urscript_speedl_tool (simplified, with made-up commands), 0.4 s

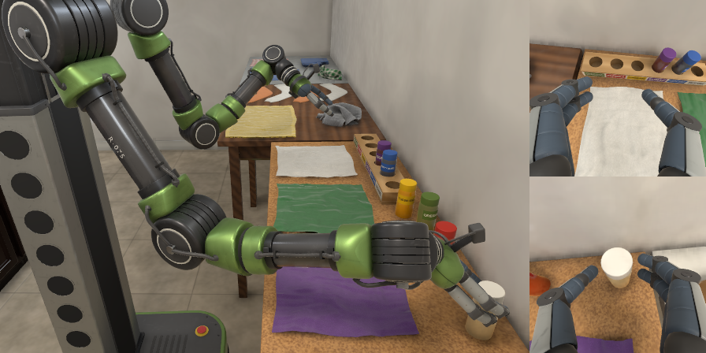R 346 468 479, 77 64 -3, -4 0 -100, 55, tips 0 -37 145, 12 36 147, -12 36 146. L 197 376 1237, 77 64 -3, -4 0 -100, 69, tips 0 43 146, 12 -43 146, -12 -43 146. Base. Camera 1369, -1 45 89, 100 2 0

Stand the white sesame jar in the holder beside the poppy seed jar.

right: speedl(in_tool([0.000, 0.000, 0.002, 0.00, 0.00, 0.00]), a=5)
right: rq_move(145)
right: set_thumb([0.000, 0.007, 0.000])
right: set_index([0.000, -0.005, 0.000])
right: set_middle([0.000, -0.008, 0.000])
left: speedl(in_tool([0.000, 0.000, 0.000, 0.00, 0.00, 0.00]), a=5)
left: rq_move(114)
left: set_thumb([0.000, 0.000, 0.000])
left: set_index([0.000, 0.000, 0.000])
left: set_middle([0.000, 0.000, 0.000])
set_base([0.000, 0.000, 0.000])
